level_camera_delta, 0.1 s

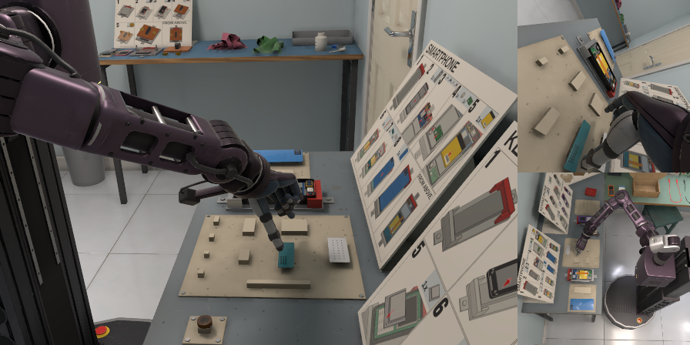R 26 386 645, 41 91 -7, 25 -3 97, 53, tips 12 -5 104, 12 84 105, 5 37 62, -8 33 56, -18 33 50. Base. Camera 1234, -1 41 91, 100 4 0

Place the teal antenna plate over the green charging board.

R499502485496484494499t500500500m500500500r500500500l500500499 B500500500
